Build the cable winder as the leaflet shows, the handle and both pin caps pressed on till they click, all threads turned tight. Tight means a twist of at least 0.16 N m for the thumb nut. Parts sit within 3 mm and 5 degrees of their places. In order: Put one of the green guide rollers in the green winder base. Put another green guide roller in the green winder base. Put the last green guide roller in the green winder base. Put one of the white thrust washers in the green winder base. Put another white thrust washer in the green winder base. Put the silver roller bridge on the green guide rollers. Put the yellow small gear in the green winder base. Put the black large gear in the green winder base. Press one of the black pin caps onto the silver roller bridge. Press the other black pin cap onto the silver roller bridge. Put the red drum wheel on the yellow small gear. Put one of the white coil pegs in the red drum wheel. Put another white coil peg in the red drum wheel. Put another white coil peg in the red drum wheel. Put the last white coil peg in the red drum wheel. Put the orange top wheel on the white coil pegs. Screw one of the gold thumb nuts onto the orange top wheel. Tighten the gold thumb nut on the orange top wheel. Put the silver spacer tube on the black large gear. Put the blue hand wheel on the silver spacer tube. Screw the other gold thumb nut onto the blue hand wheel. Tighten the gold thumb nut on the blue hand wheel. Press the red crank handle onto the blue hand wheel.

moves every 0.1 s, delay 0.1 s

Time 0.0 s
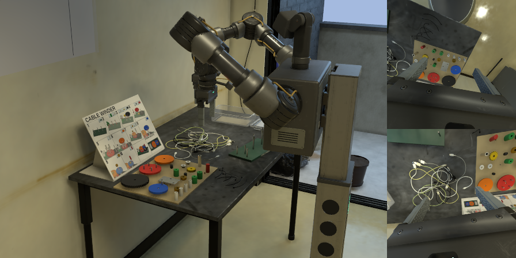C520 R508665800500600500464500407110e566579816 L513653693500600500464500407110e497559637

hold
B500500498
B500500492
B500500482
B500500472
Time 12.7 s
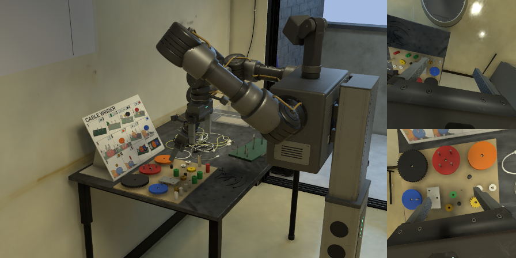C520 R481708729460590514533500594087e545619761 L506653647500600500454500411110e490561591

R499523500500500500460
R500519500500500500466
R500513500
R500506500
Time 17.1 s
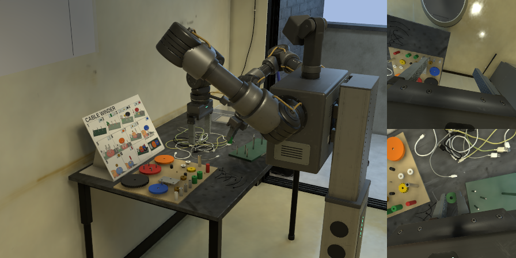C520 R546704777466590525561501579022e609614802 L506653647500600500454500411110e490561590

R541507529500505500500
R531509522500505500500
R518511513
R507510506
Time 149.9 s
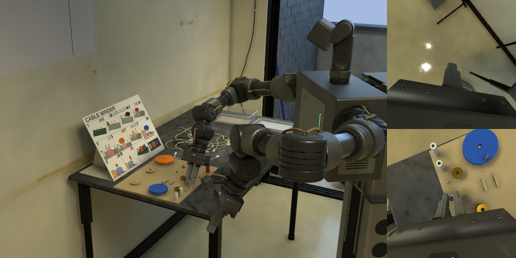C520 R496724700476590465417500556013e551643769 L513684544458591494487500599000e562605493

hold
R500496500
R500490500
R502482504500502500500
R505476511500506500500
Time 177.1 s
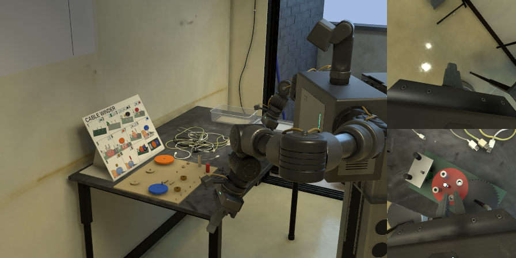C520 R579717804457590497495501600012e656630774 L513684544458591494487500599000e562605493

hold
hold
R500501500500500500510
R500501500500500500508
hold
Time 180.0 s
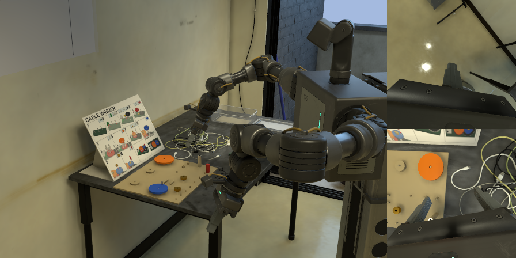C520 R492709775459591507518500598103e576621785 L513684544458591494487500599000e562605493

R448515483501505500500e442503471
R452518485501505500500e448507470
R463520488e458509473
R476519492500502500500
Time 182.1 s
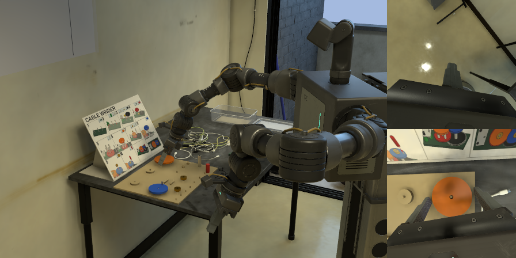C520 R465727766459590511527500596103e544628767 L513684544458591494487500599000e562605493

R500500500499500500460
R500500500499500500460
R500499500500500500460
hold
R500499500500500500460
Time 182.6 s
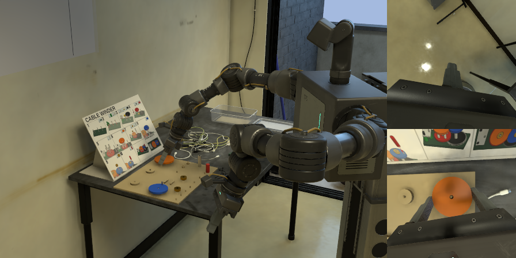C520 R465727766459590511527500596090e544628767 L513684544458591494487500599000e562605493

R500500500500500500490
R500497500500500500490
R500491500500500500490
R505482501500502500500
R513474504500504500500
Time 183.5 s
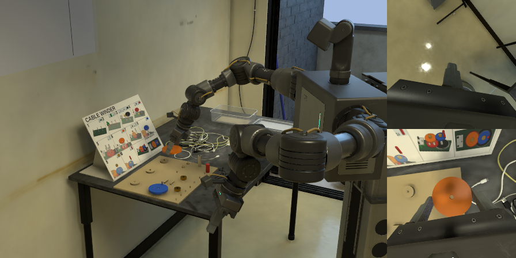C520 R476715770460590515537500593090e554622774 L513684544458591494487500599000e562605493

R558487520500515499500
R557490519500514499500
R558492520500513500500
R558492520500512500500
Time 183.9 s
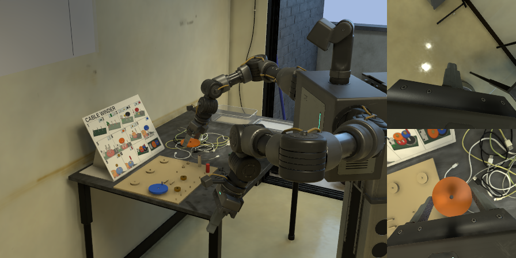C520 R498709778464591523554500584090e572621783 L513684544459591494487500599000e562605493

R559493520500511500500
R558494519500510499500e556508508
R559495519500511499500
R557495518499512500500
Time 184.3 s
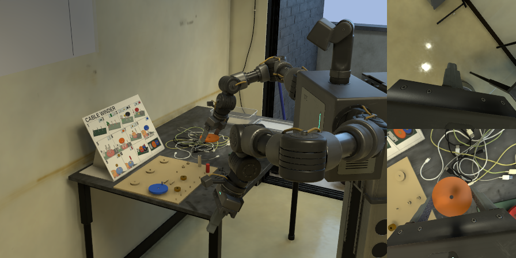C520 R523706787468590528567500574090e599624789 L513683544458591494487500599000e562605493

R559495520500513500500
R558494520500513500500
R559494519500513499500e552499493
R558494518500513499500e550490492
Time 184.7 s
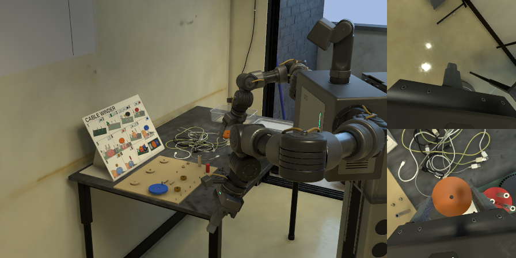C520 R543705794472590532578501563090e616627788 L513684544458591494487500599000e562605493

R558495519500513500500e549485487
R556495519500512500500e548486485
R549498516500510500500e543494485
R537503512500508500500e531500487
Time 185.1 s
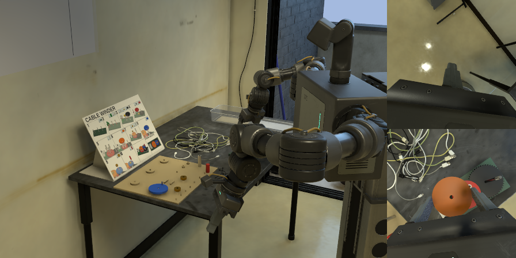C520 R565703801479591536587501549090e635622784 L513684544458591494487500599000e562605493

R522507507500506500500e517504492
R510509504
R502508501
hold
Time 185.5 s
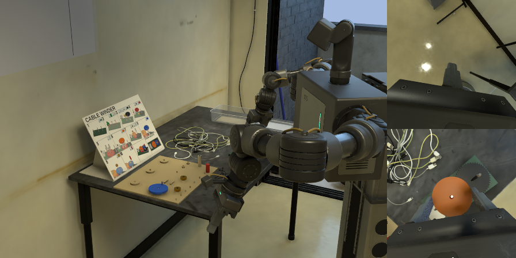C520 R573706804481591538590501543090e644623781 L513684544458591494487500599000e562605493

hold
hold
hold
hold
R500502499
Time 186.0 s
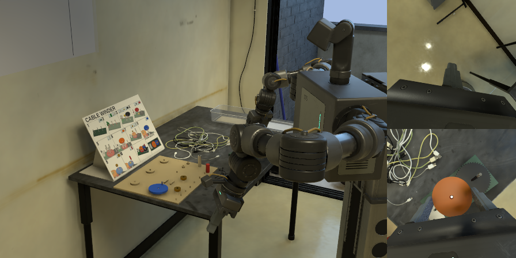C520 R573706804481591538590501543090e644624781 L513684544458591494487500599000e562605493

R500504498
R500505499
R500504499
R500504500
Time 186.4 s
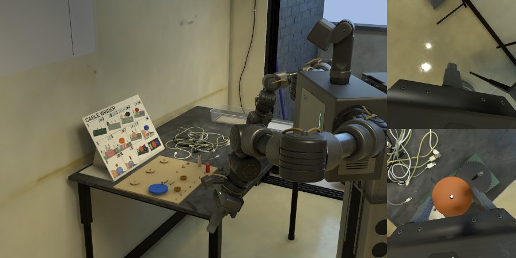C520 R573707804481591538590501543090e644624781 L513684544458591494487500599000e562605493

R500505500
R500513500
R500519500
R500516500
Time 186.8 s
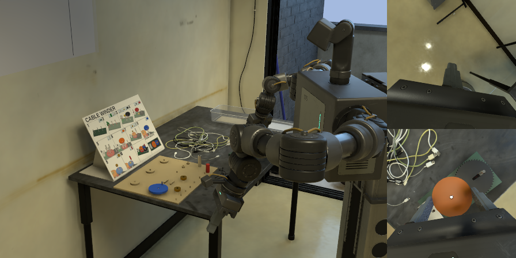C520 R573712803481591538590501543090e643626781 L513684544458591494487500599000e562605493

R501508500
hold
hold
hold
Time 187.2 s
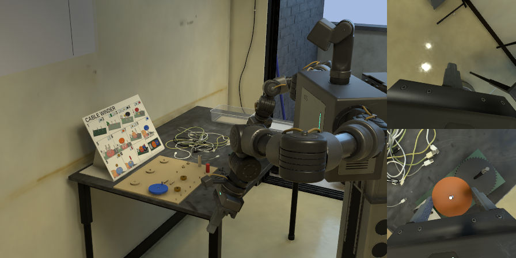C520 R573714803481590538590501544090e643627781 L513684544458591494487500599000e562605493

R501502500500500499510
R501502500500500499508
hold
hold
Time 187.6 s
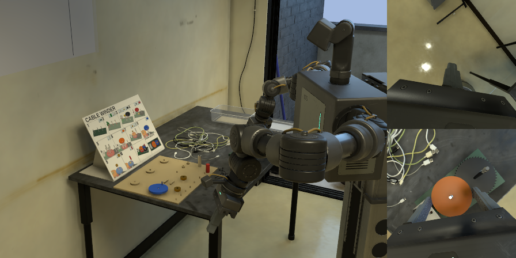C520 R573714803481591538590500544098e643627781 L513684544458591494487500599000e562605493

R500496500
R500490500
R498482498499499500500e502494500
R494474494499496500500e500491500
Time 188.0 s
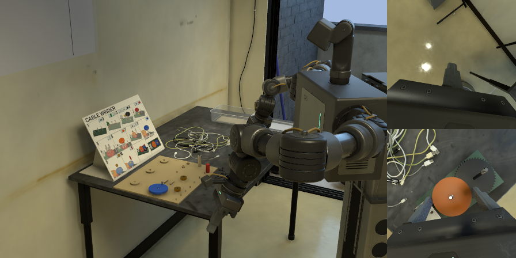C520 R573711803481591538590500544098e643625781 L513684544458591494487500599000e562605493

R483475485499492499460e488488505
R469482474498488497460e470490513
R457489466498487497460e453487517
R453497462497487497460e444486517
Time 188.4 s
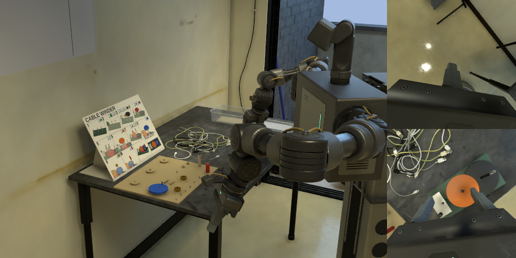C520 R565703796479592534584500554081e639622783 L513683544458591494487500599000e562605493

R453500460497488498467e442491516
R454501460497487498500e443500511
R454500460498486498500e442505507
R454501461498486497500
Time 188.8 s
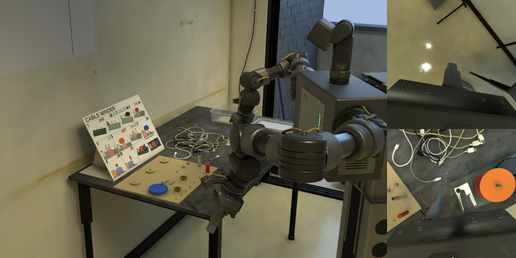C520 R545703779476594526572499569041e611620789 L513684544458591494487500599000e562605493

R453502460497487497500
R454503460497487497500
R455504459497486498500
R456505459498485498500
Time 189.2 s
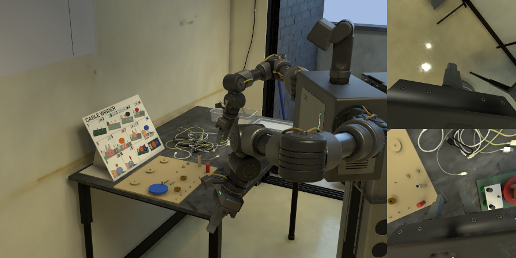C520 R529704765476595519560499580041e593621789 L513684544458591494487500599000e562605493

R456506458497485497500
R457509457497485495500e441503482
R460511457497485493500e443501479
R462512458497484491500
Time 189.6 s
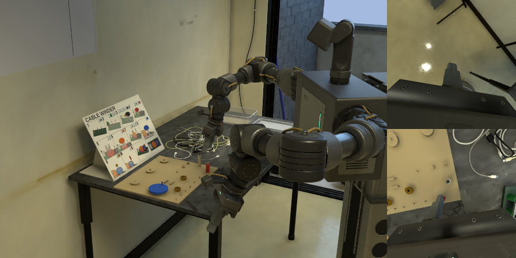C520 R513707749478597511543499590041e571623783 L513684544458591494487500599000e562605493

R465514458497484490500
R466517458497484490500
R467518458497485491500
R468519459497487491500
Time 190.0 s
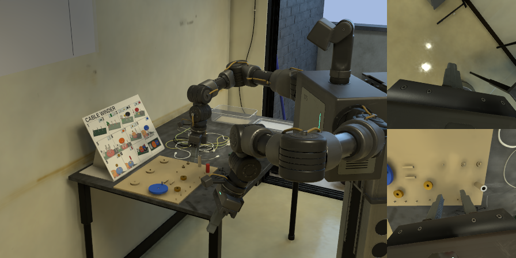C520 R499713732490599504522498597041e549625771 L513684544458591494487500599000e562605493

R473519465497490493500
R481518475498492495500
R490515486499495497500
R496511494
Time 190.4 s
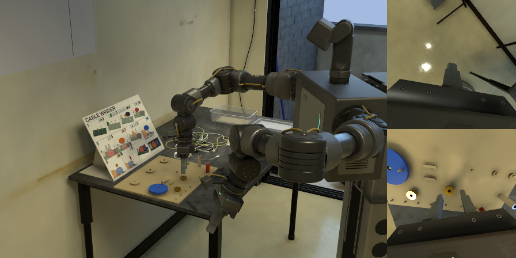C520 R489721719500600500508500600041e533630755 L513684544459591494487500599000e562605493

R499507499500499500500
hold
hold
hold
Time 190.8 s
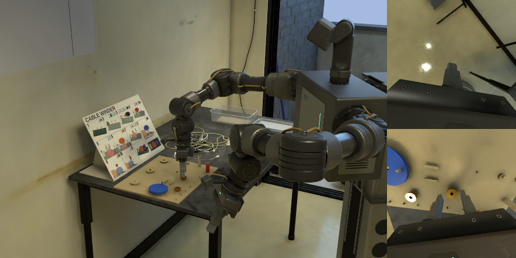C520 R489723719500600500507500600041e532631754 L513684544458591494487500599000e562605493

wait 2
R501505501
R501509501
R501512501500501500500
R500511500
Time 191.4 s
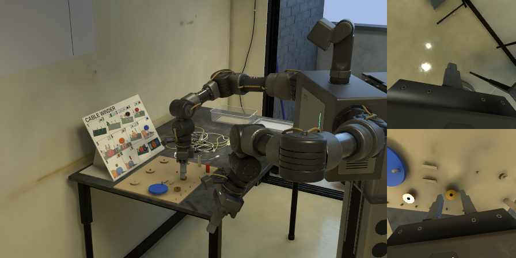C520 R489725719500600500507500600041e532632754 L513684544458591494487500599000e562605493

R501509500
R501505499
hold
hold
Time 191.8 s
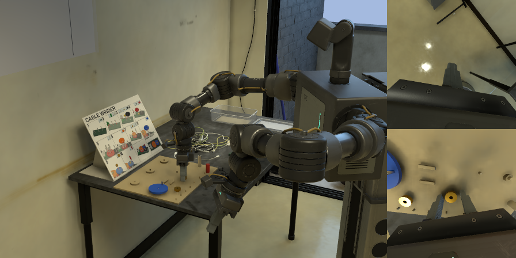C520 R489728719500600500508500600041e532634754 L513684544458591494487500599000e562605493

R500500500500500500460
hold
hold
hold
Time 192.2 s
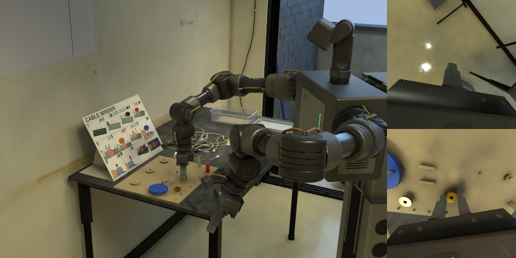C520 R489728719500600500508500600025e532634754 L513684544458591494487500599000e562605493

R500499500
R500494500
R501487501
R505479506500500502500
R510473514500500504500e516482521
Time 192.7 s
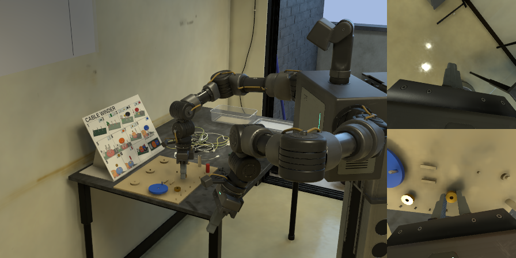C520 R490725719500600500508500600025e532633754 L513684544459591494487500599000e562605493

R519471526500500506500
R527474536500500506500
R533477542500500507500
R533479543501500508500
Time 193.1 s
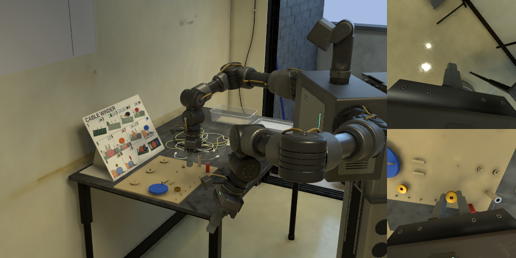C520 R497715730492600500508500600025e543626766 L513684544458591494487500599000e562605493

R534481542501500509500
R535483541501500508500
R538485541500500506500
R540487542500500502500
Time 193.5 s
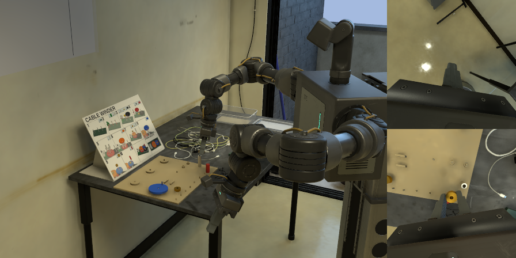C520 R510708747480598501508500600025e566623781 L513684544458591494487500599000e562605493

R541490541500500499500
R542492540500500496500
R544494539500500495500
R544494538500500495500
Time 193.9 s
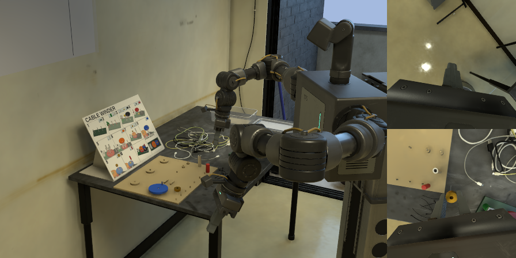C520 R526704763482598501508501600025e589621788 L513684544458591494487500599000e562605493

R546496539500500495500
R546497538499500495500
R546498538499500495500e541483498
R546498538500500495500e535478496
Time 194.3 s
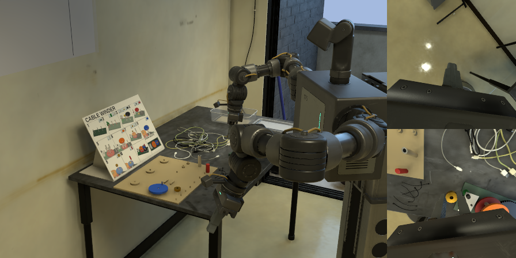C520 R546702780489599500508501600025e611618789 L513684544458591494487500599000e562605493

R546497538500500495500e532475495
R546497538500500495500e528478494
R544497537500500495500
R542500534500500495500
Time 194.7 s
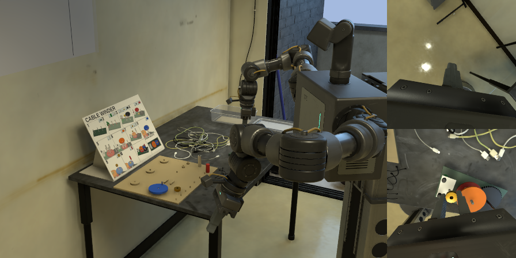C520 R561701793495600500508501600025e620610788 L513683544458591494487500599000e562605493

R533504527500500496500
R523508519500500497500
R511509509
R505508503
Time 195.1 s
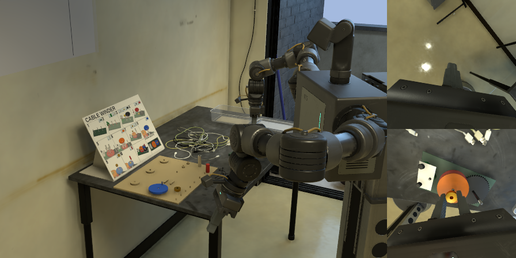C520 R573704803500600499508501600025e625607786 L513684544458591494487500599000e562605493

R501505500
R500502500
hold
hold
hold
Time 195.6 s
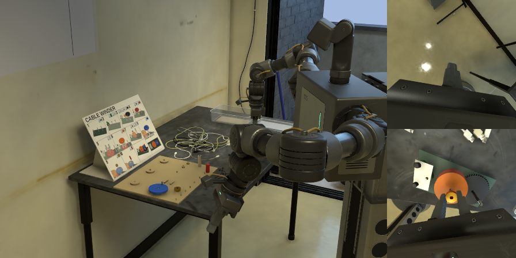C520 R573705803500600500508500600025e625607786 L513684544458591494487500599000e562605493

R499502500
R498504500
R498506500
R499507499
R500508499
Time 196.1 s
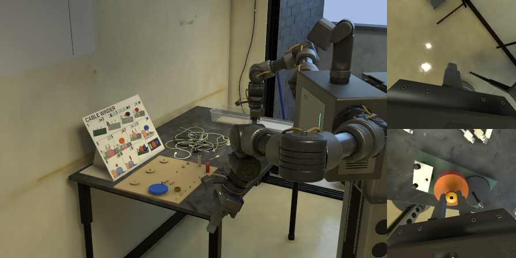C520 R573707803500600500508500600025e624608787 L513684544458591494487500599000e562605493

R500509500
R500506500
hold
hold
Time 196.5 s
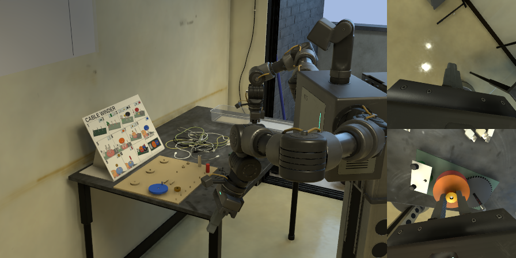C520 R573709803500600500508500600025e623608787 L513684544458591494487500599000e562605493

R500502500500523500500e504507500
R500502500500546500500
R500502500500560500500
R500502500500562500500e504509500
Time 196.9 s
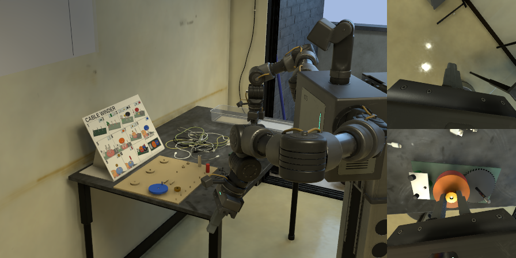C520 R573709803500600500552500585025e624611787 L513684544458591494487500599000e562605493

R500502500500563500500
R499502500500563500500
R499501500500562500500e503510500
R499501500500562500500
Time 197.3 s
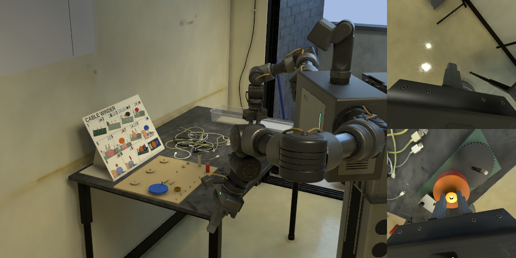C520 R573709803500600500596500529025e625613787 L513684544458591494487500599000e562605493

R500501500500562500500e501503500
R500501500500562500500
R500501500500561500500
R499501500500562500500e497500500
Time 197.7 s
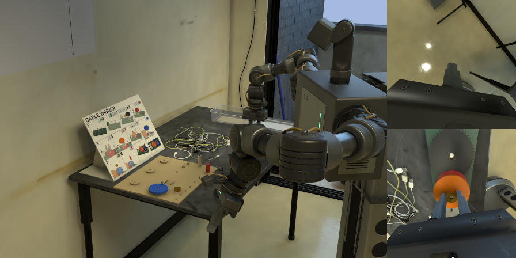C520 R573709803500600500587500450025e626615787 L513684544458591494487500599000e562605493

R499501500500562500500
R499501500500561500500
R499501500500562500500e498499500
R499501500500561500500
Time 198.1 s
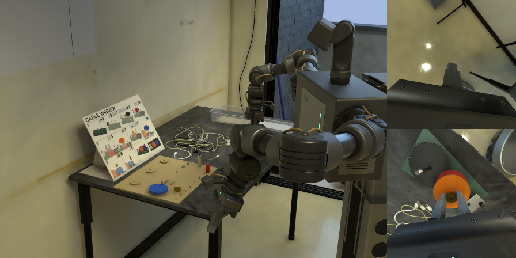C520 R573709803500600500522500402025e626615787 L513684544458591494487500599000e562605493

R499501500500562500500
R499501500500561500500e498497500
R499501500500561500500
R499501500500562500500
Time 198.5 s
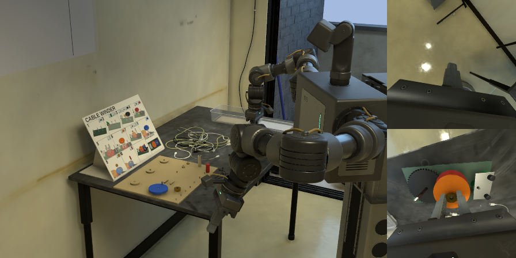C520 R573710803500600500436500423025e625614787 L513684544458591494487500599000e562606493

R499501500500562500500
R499501500500558500500
R500501500500539500500
hold
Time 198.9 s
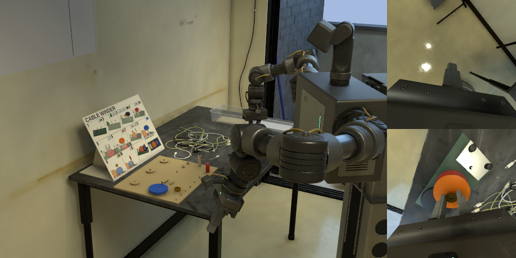C520 R573710803500600500402500482025e625615787 L513683544458591494487500599000e562605493

hold
Re500505500
hold
hold
